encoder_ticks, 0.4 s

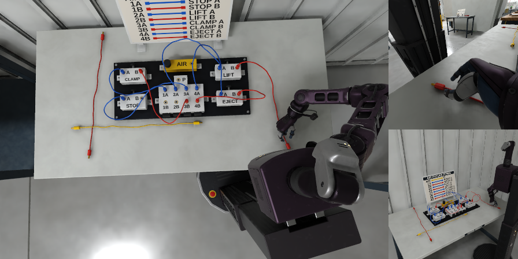R joints 42 56 -104 97 116 -57 -67, 149 -183 884, -68 -9 -73, -13 99 0, 13, tips 13 21 104, 13 58 105, 6 36 62, -8 34 55, -18 34 49. Torso joints 841. Base. Camera 168 228 2113, 11 -2 -99, -27 -96 -1
2529,2690,865,3150,3369,1400,1285,13,13,21,104,13,58,105,6,36,62,-8,34,55,-18,34,49,841,0,0,2048

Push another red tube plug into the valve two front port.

2508,2699,861,3161,3351,1430,1275,14,13,21,104,12,57,105,6,36,61,-8,34,55,-18,34,49,841,0,0,2048
